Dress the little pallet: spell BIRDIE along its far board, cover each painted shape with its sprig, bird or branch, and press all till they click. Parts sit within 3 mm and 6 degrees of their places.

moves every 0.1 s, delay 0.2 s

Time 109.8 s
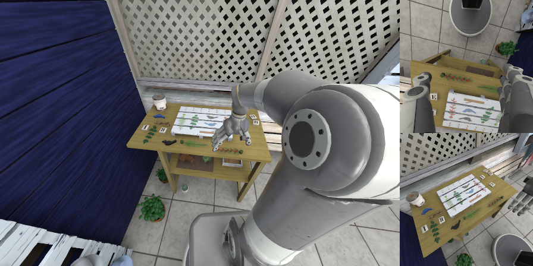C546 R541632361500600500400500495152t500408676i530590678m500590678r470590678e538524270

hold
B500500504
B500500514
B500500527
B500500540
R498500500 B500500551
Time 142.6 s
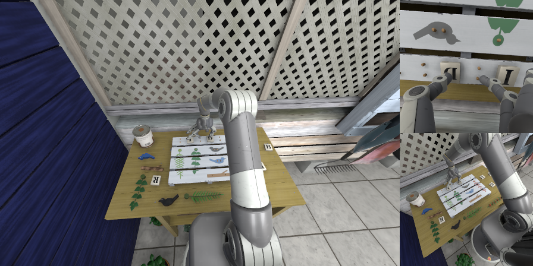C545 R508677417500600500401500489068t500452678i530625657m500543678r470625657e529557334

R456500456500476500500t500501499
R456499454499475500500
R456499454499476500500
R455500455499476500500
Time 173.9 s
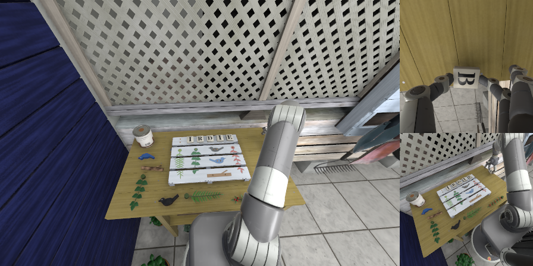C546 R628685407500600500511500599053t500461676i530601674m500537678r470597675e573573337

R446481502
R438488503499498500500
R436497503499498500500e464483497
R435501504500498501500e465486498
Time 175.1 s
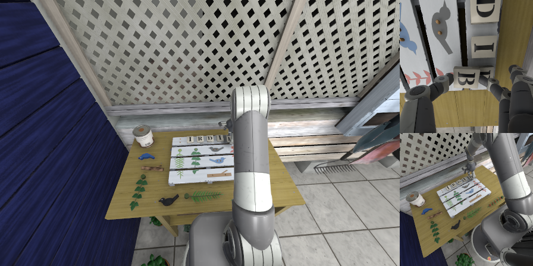C546 R545678412500600500502500600053t500461676i530601674m500537678r470595677e533554331

R435500503500498500500
R436499503500498500500
R436500504500498501500
R436500504500498501500
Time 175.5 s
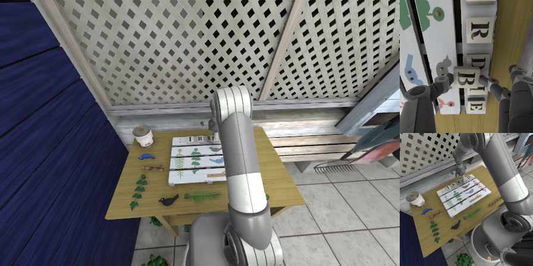C546 R520677413500600500500500600053t500461676i530601674m500537678r470595677e520555330

R436500503500498500500
R435500503500497500500
R436501503
R438502503500498501500
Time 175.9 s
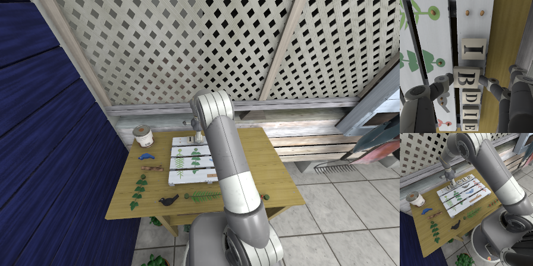C546 R491677415500600500497501600053t500461676i530601674m500537678r470595677e507560331

R443503503
R458506502501499500500
R474509502501499500500
R489510501
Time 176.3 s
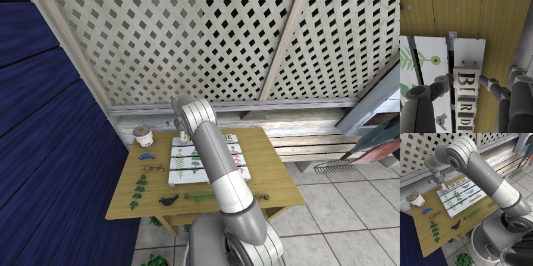C546 R466679416501600499494501600053t500461676i530601674m500537678r470595677e497569332

R498510500
R501510500
R500509500500500501500
R500505500
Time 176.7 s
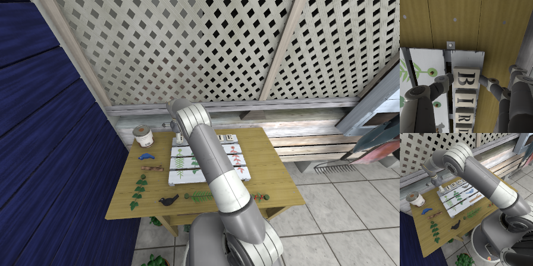C546 R463684416500600500494500600053t500461676i530601674m500537678r470595677e495572333

hold
hold
hold
R500501500t500507499m500488498
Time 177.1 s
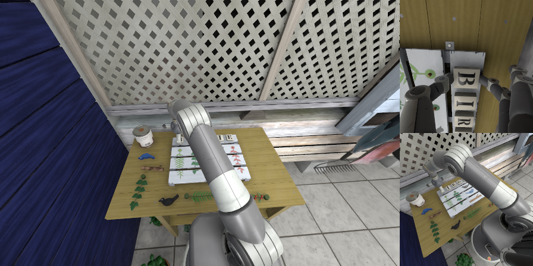C546 R463685416500600500494500600053t500461676i530601674m500537678r470595677e495572334

Rt500502499m500496499
Rt500499500m500501500
R500500500t500498500m500502500
R500499500t500497500m500503500
R500497500t500496500m500504500
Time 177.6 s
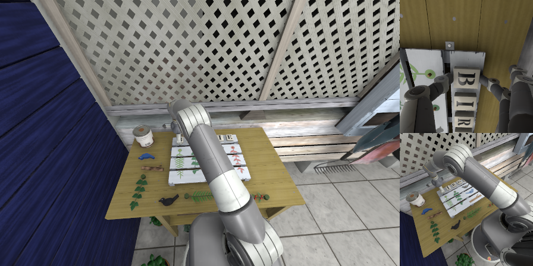C546 R463685416500600500494500600056t500459676i530601674m500539678r470595677e495572334

R501491500t500495500i500512493m500504500r500515492
R501485501t500504500i500524483m500496500r500530480
R500486508t500505500m500495500
R499492516t500505500
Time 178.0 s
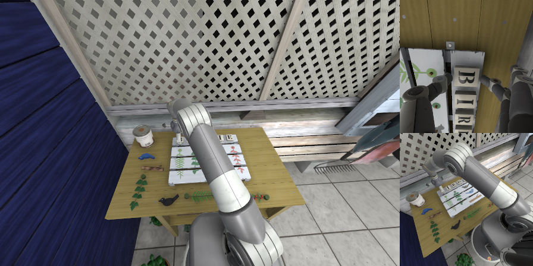C546 R463682416500600500494500600062t500456676i530611668m500542678r470607670e496571333

R499500520t500505500m500495500
R499504519t500505500m500495500
R499507510t500505500
R500510503m500495499r500499501
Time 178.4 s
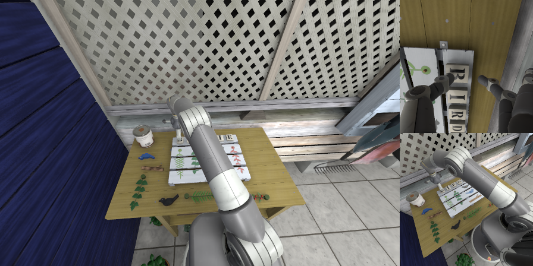C546 R463680424500600499494501600049t500462676i530624657m500535678r470624657e496578337

R500513500m500499500r500501500
R500518500t500504500i500499500m500495499r500499501
R500518501t500507499i500496503m500490498r500494505
Rt500509498i500493506m500486496r500493506
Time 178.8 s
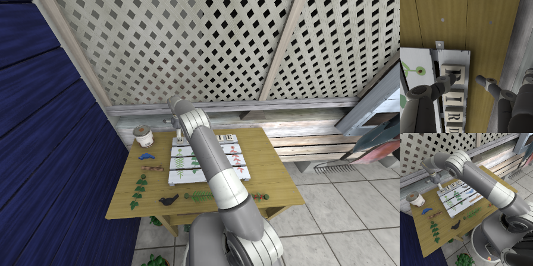C545 R462682425499600498494502600042t500466675i530623658m500530677r470624657e495581340

Rt500500501i500502498m500504501r500502498
Rt500499502
R499514503t500498503
R500504500r500502498
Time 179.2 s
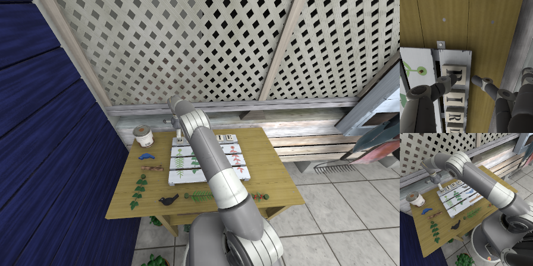C545 R462682425500600497494503600041t500466674i530623658m500530678r470623658e495582340

R499495496503499500500t500501502m500498500
R495492490503495500500t500499501m500499500
R489492482502490500500t500503499i500498502m500494499r500498502e493480484
R479495468501483500500t500507498i500496504m500489497r500496504
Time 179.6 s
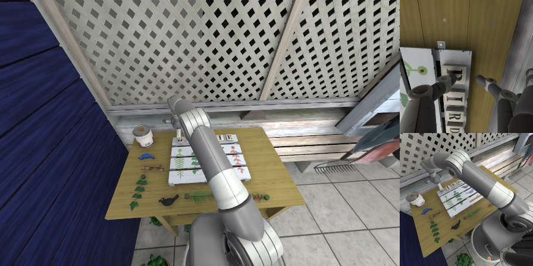C546 R461680421500600499488501599041t500466676i530624657m500530678r470624657e495577337

R470499457501476500500t500503500i500501500m500499500r500501500
R466499450500472500500t500503500i500500501m500497500r500500501
R465499448500470500500t500499501i500502498m500505502r500502498
R465500448500470500500
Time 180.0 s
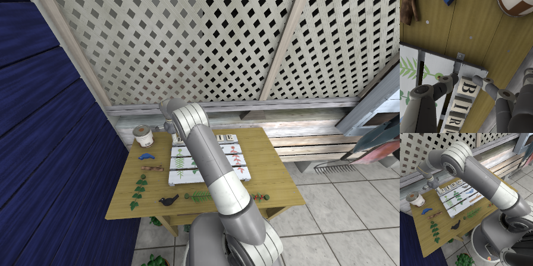C546 R450679405500600500457500590032t500470675i530624657m500526677r470624658e492566327

R464500448499470499500i500502498r500502498
R464500448499470499500i500503497r500504496
R464500448500470500500
R465500447500470500500i500504496
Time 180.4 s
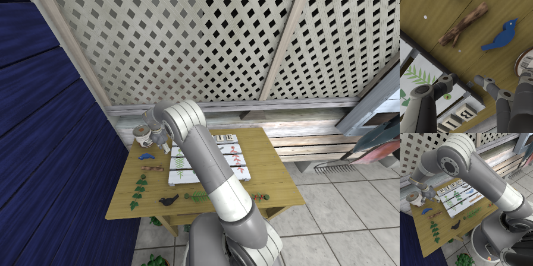C546 R434679382500600500420500561036t500469676i530622660m500528678r470622660e488559317

R465500448499471500500r500503497
R466503450499472500500i500503497
R468508454499473500500r500503497
R477514465500480500500
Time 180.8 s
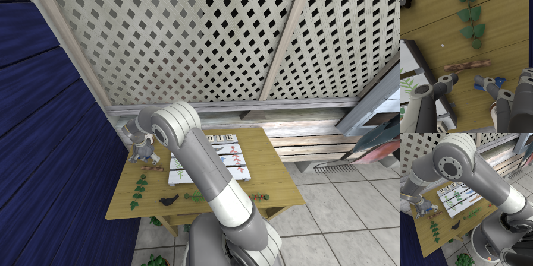C546 R418680358500600500402500519036t500469676i530621660m500528678r470621660e484556310

R486518479500488500500i500503497
R493512490499495501500r500503497
Ri500503497
Ri500503497
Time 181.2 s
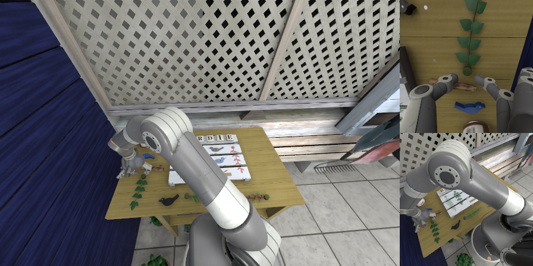C546 R410686347500600500400500497036t500469676i530619662m500528678r470621661e480558308

R501499500500500500500i500503497r500503497
Ri500506494
R500501501r500503497
R500508501500499500500r500503497
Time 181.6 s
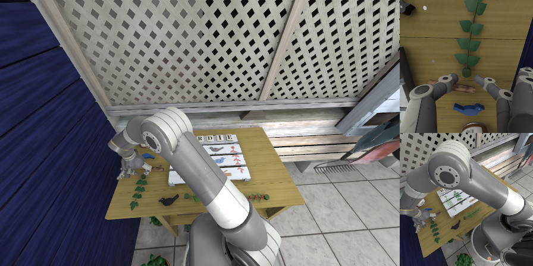C546 R410686347500600500400500497036t500469676i530618663m500528678r470619662e480558308

R500515501r500503497
R499518501r500503497
R500518500t500504500m500496500r500507494
R501514500t500508500m500493500r500508493
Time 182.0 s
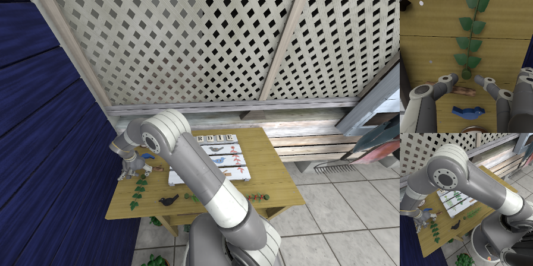C546 R410692348501600499400501496036t500469676i530619662m500528678r470616664e478562310

R501509500t500504499i500505496m500495499r500506494
R500504500t500503500i500506495m500497500r500505496
R500501500t500505500m500495500
Rt500504500
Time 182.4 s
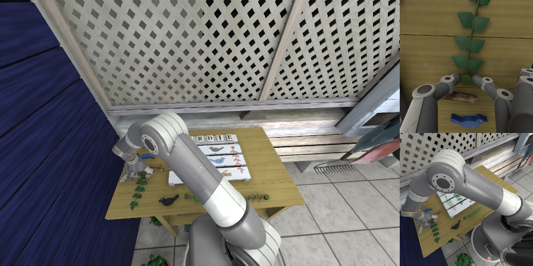C546 R410696348500600500400500496025t500474676i530622659m500523678r470620661e477564311

Rt500505500m500495500
Rt500501499m500498499
Rt500504498i500497502m500493497r500499501
R500499500i500493506r500495504
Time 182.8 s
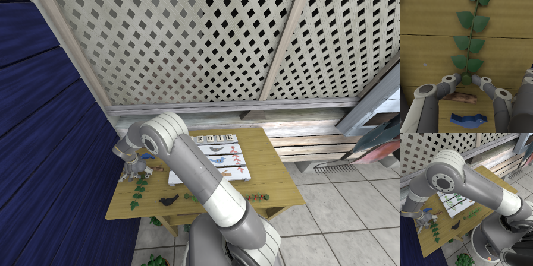C546 R410696348500600500400500496020t500477676i530625657m500521679r470623659e477564311

R500497500t500505499i500492507m500492498r500493506
R500491500t500505499i500492506m500493498r500492506
R500485500i500492506r500493505
R500478500
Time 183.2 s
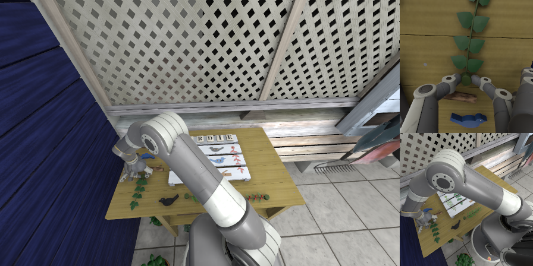C546 R410694348500600500400500496019t500477676i530617664m500519678r470616664e477563310

R501473500i500492505r500494504
R501472500r500494504
R500477500
R500488500i500495503r500496502
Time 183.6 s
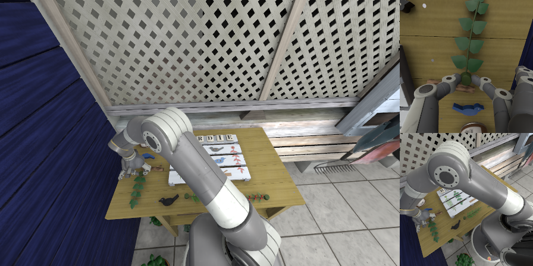C546 R410683348500600500400500496019t500477676i530608670m500519678r470609669e481557308

Ri500495503
R500500500r500497501
Rr500496502
R502498501
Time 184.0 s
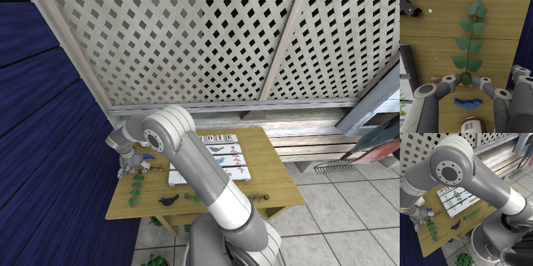C546 R410680348500600500400500496019t500477676i530603673m500519678r470604672e482556307

R509490505
R518481511
R534478519
R547481527500499500500
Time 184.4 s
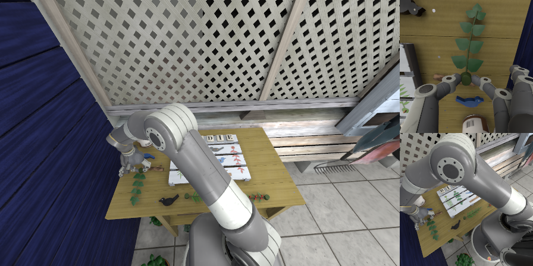C546 R414676350500600500400500496019t500477676i530602673m500519678r470601673e485553307

R554488532
R556496533e526489506
R556500533
R556501532
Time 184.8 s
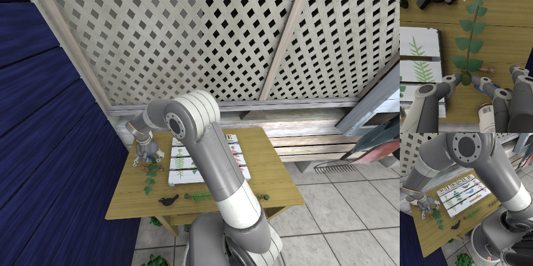C546 R437670363500600500400500495019t500477676i530602673m500519678r470601673e498546309

R557500533
R557500533500499500500
R557500533
R556500533500500499500
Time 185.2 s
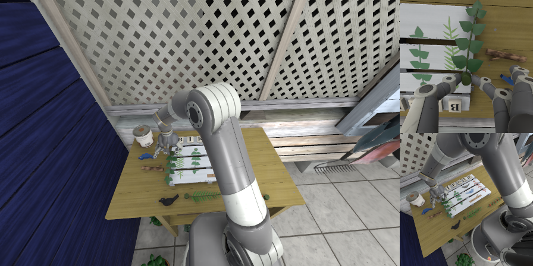C546 R466670380499600500400499494019t500477676i530602673m500519678r470601673e510544313

R554501532
R550504529
R537507521
R523509513
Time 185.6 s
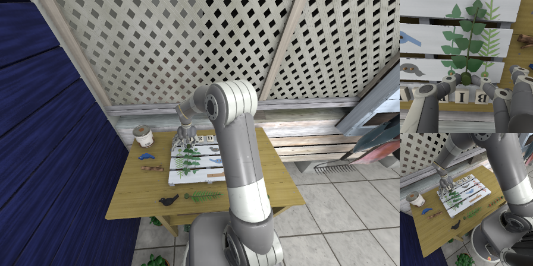C546 R489671393500600500400500494019t500477676i530602673m500519678r470601673e520545319

R510513506
R502516502
R500518500500499500500
R500517499
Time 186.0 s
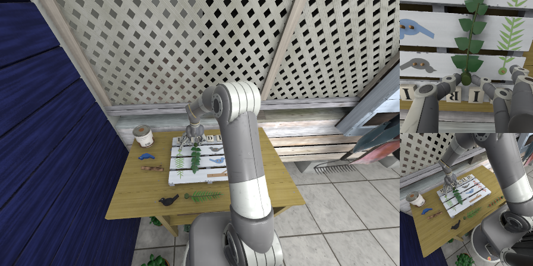C546 R493677396500600499400500494019t500477676i530602673m500519678r470601673e522548323

R500513500
R500509499
R500508500
R500508500
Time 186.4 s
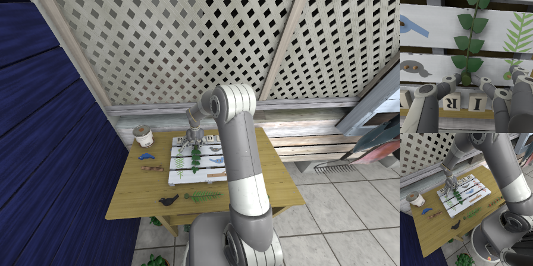C546 R493683396500600499400500493019t500477676i530602673m500519678r470601673e521550326

hold
hold
hold
R500501500t500503499m500497499
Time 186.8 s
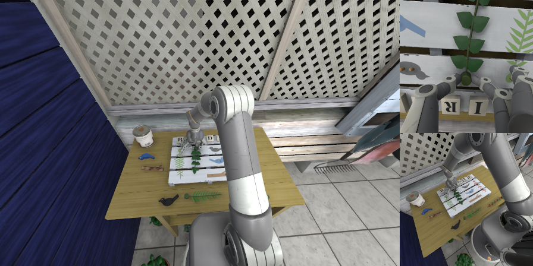C546 R493685396500600499400500493019t500477676i530602673m500519678r470601673e521551327

Rt500501500m500499500
Rt500498500m500501500
R500499500t500497500m500502500
Rt500495500m500504500
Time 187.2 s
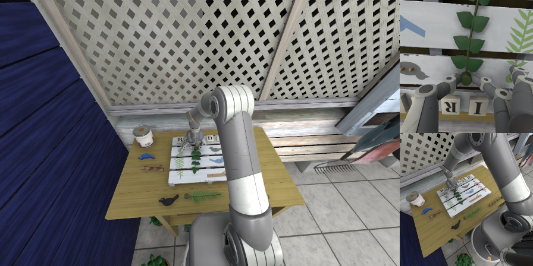C546 R493685396500600499400500493021t500477676i530602673m500521678r470601673e521551327

Rt500492500i500506496m500508500r500507496
Rt500494500i500514491m500507500r500515491
Ri500516489r500516489
Ri500515489r500515489
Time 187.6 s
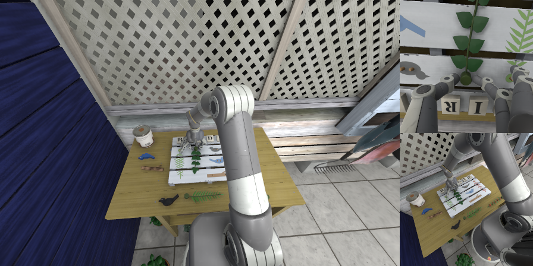C546 R493685396500600499400500493034t500470676i530607670m500527678r470607670e521551327

Ri500510492r500510492
R501498500i500507494r500507494
R501488500r500504497
R499479499
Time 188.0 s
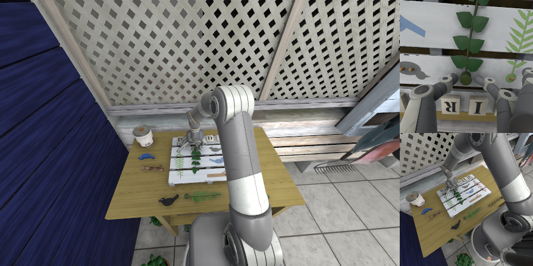C546 R493685396500600499400500493037t500469676i530622659m500529678r470622659e521551327

R492482499i500502499
R486491499
R483499499
R484504499
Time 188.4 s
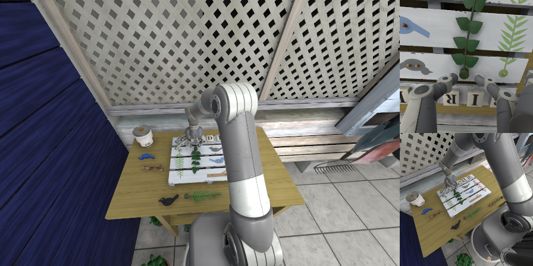C546 R490678396500600500400500493037t500469676i530625656m500529678r470625657e521549324

R490508499
R497511500e493505503
R500512500
R500515500
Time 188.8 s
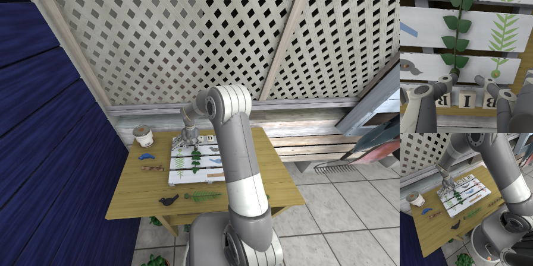C545 R485680396501600500400501493036t500469675i530625657m500529678r470625657e517550325

R500516500500500501500
R499515500
Rt500498502
Rt500498503
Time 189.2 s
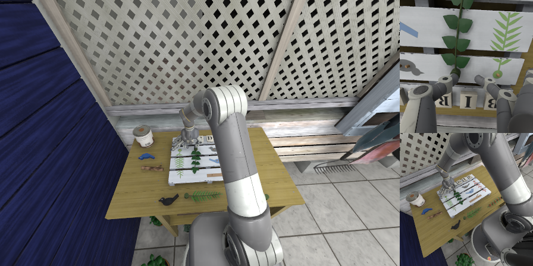C545 R485681396502600501400502494035t500470674i530625657m500529678r470625657e515551325

R499512500
R500503501t500498503
R500494500499500503500t500500502m500499500
R494492497500506503500t500502500i500498501m500494499r500499501
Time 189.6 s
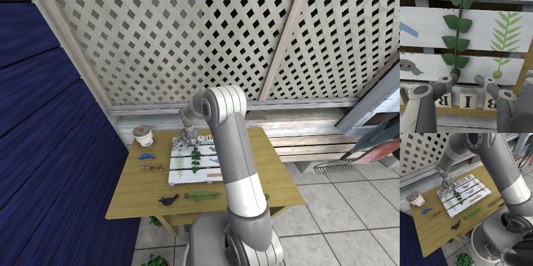C545 R485680396503600500400503494037t500469676i530625657m500529678r470625657e516550325

R484492491500513502500t500501500i500499500m500499500r500500499
R468496484500523501500t500501499
R456499479500533500500i500502499
R448500474500538500500r500505496
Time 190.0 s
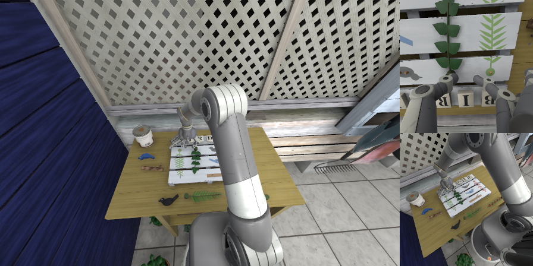C546 R475677390500600500402500522034t500470676i530624657m500527678r470621660e512549321

R447500473500540500500r500505496
R447500473500540500500
R446500473500540500500
R446500473501540500500
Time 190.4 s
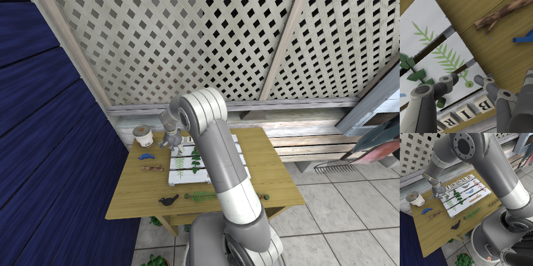C546 R454677380500600499427501569034t500470676i530625657m500527678r470624658e497550314

R447501473501540500500
R448506474500539501500
R452512477500536501500
R465518483500527500500
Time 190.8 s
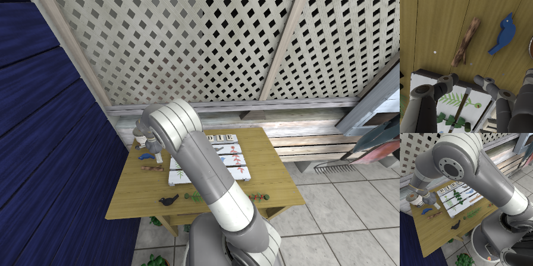C545 R430678368500600500481500598034t500470676i530625657m500527678r470625657e482554305

R479520489500517500500
R491513495500508501500
hold
hold
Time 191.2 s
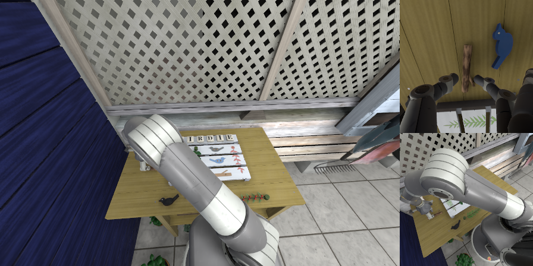C546 R419686363501600499511501599034t500470676i530625657m500527678r470625657e473561302

hold
hold
R500508501
R500516501
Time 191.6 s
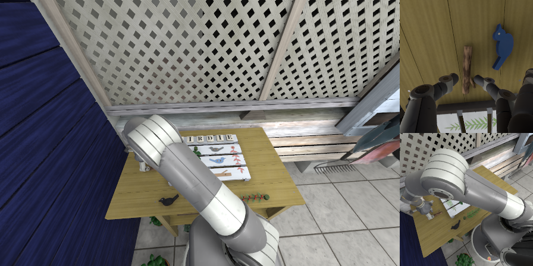C546 R419686363500600499511501599034t500470676i530625657m500527678r470625657e474560302

R500520500
R500518500t500504500m500496500
R501514500t500512500m500488500
R501509500m500488500
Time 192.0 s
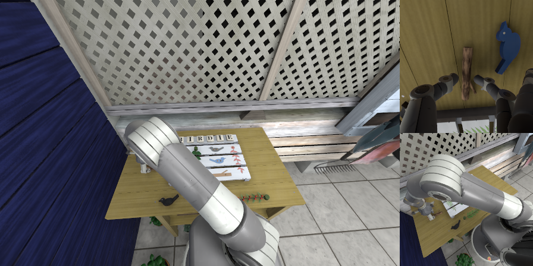C546 R419694363500600499510501599031t500472676i530625657m500526678r470625657e471564304

Rt500501500m500497499r500499501
Rt500501499i500497502m500497498r500497503
Rt500503499i500496504m500495498r500495504
Ri500494505r500495504
